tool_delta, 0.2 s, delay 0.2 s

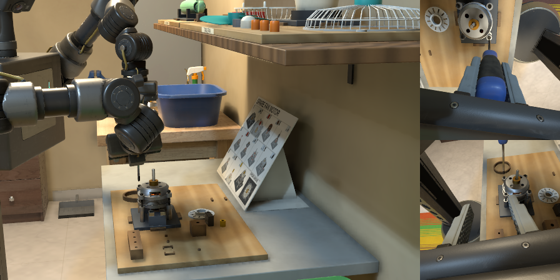R -185 318 1254, -22 47 85, 95 -7 29, 52. L -195 298 1465, -1 100 0, -100 -1 1, 29. Base. Camera 558, 0 22 97, 100 1 0

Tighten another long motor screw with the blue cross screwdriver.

R500500500 L500500500500500397472 B500500500
